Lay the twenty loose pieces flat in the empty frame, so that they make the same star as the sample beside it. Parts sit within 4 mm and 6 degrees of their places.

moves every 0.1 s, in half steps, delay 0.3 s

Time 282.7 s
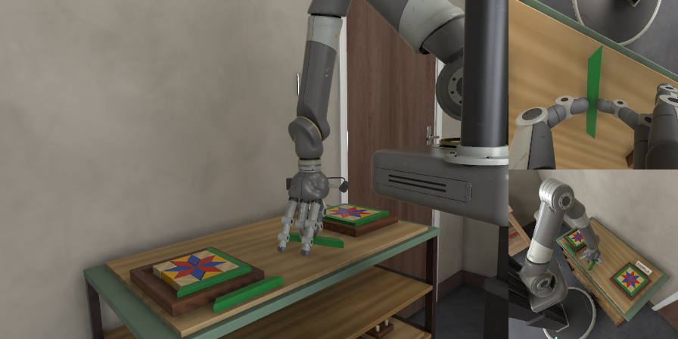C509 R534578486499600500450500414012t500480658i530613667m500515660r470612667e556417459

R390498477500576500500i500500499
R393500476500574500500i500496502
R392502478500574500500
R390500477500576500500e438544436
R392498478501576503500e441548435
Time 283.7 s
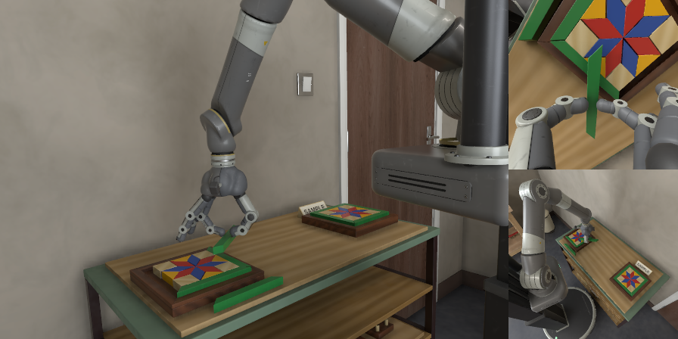C509 R477573474500600500404500528012t500480658i530610667m500515660r470610668e524432425

R435508488501540503500
R453516492501522503500
R474514496e487528494
R491506499
R498500499
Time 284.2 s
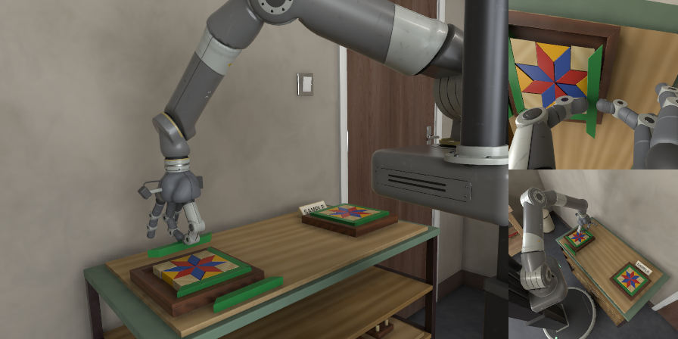C509 R452575468500600501435500576012t500480658i530610667m500515660r470610668e514449415

hold
R502500501
hold
R502500501500502500500
hold
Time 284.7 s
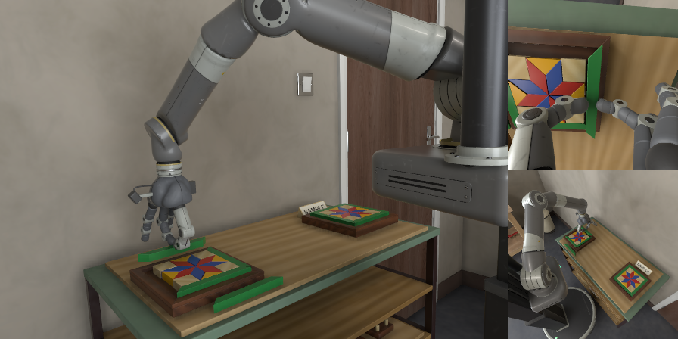C509 R449577468499600501438499578012t500480658i530610667m500515660r470610668e512452414

hold
R500498500
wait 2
R500500500
R502504501498498503500
R502506501497498505500
R503508499496500502500
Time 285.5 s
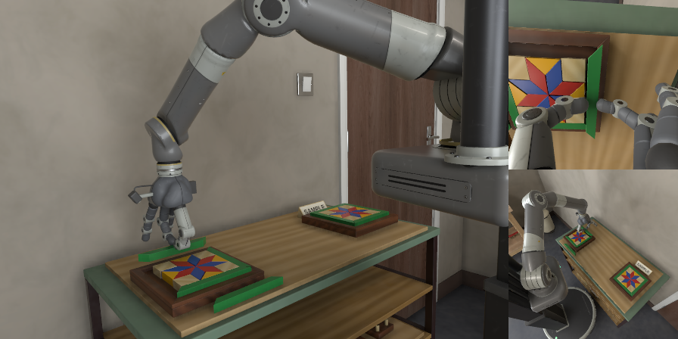C509 R449577468499600501438499579012t500480658i530610667m500515660r470610668e512452414

R503510499
R502512501
R504508498
R506502494
R506502494
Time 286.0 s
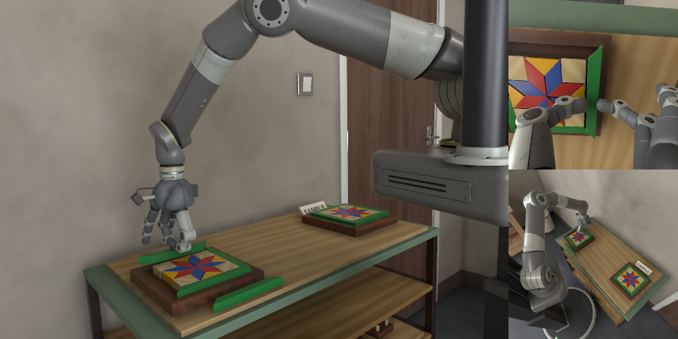C509 R449579468497600499438499578012t500480658i530610667m500515660r470610668e512452416

R504508498
R502508501
R504502505
hold
hold
